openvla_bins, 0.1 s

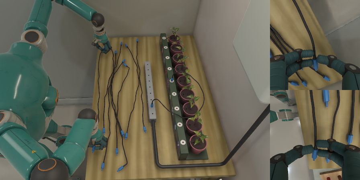R -183 256 1028, -2 65 76, 100 2 1, 5, tips 0 -11 129, 12 10 130, -12 11 131. L -200 -245 1422, 0 58 82, -85 -43 30, 6, tips 0 12 129, 12 -11 130, -12 -11 131. Base. Camera 1009, -1 -62 -78

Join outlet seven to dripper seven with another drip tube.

128 128 128 128 128 128 0 128 127 128 128 128 128 128 128 128 128 128 128 128 128 128 0 128 128 128 128 128 128 128 128 128 128 128 128
